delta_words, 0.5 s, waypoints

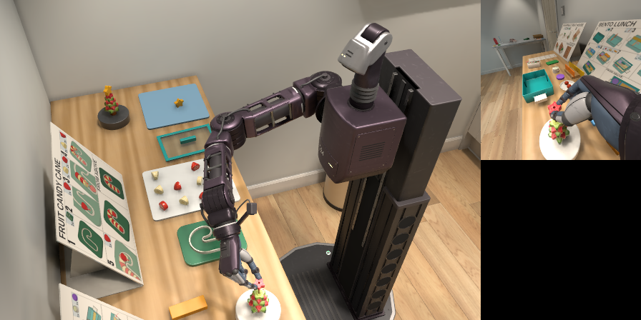R 34 953 579, 65 71 -27, -38 0 -92, 5, tips 13 27 105, 13 52 105, 6 38 53, -9 35 47, -18 35 43. Base. Camera 1968, 0 70 71, 100 0 0

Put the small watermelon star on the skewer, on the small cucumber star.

R right 1 down 1 away 2 tipaway 0 close 5t501513496i502488496m500500500r500500500l501499501 B500500500
